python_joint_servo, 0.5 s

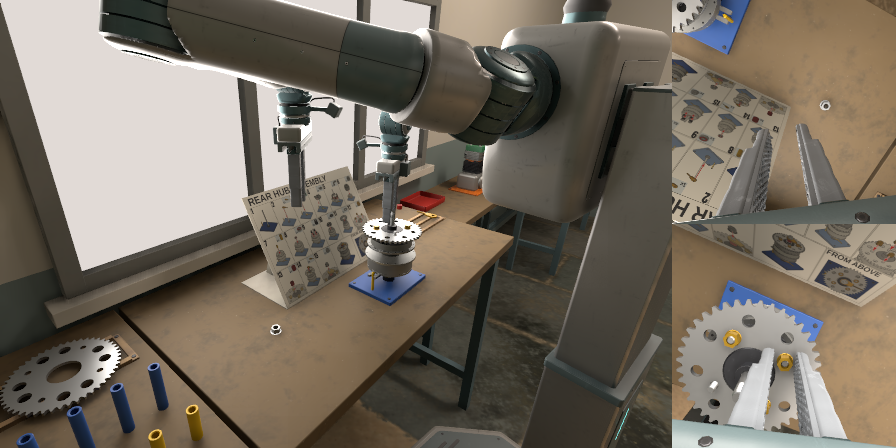R joints 92 11 -108 120 -97 74 -95, 425 30 186, 0 1 -100, 42 -91 -1, 22. L joints 120 62 -122 133 96 -76 -69, 440 316 297, 0 0 -100, -70 72 0, 27. Torso joints 870. Base. Camera -228 752 579, 71 -58 -40, -63 -78 1
right.servo_j([1.609, 0.187, -1.876, 2.088, -1.695, 1.287, -1.665])
right.gripper.move(0.022)
left.servo_j([2.090, 1.079, -2.138, 2.328, 1.672, -1.334, -1.199])
left.gripper.move(0.027)
torso.move(0.870)
base.move(0.000, 0.000, 0.000)

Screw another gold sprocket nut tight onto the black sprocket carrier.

right.servo_j([1.626, 0.182, -1.902, 2.083, -1.686, 1.258, -2.301])
right.gripper.move(0.001)
left.servo_j([2.083, 1.078, -2.142, 2.329, 1.663, -1.328, -1.197])
torso.move(0.874)
base.move(0.000, 0.000, -0.001)
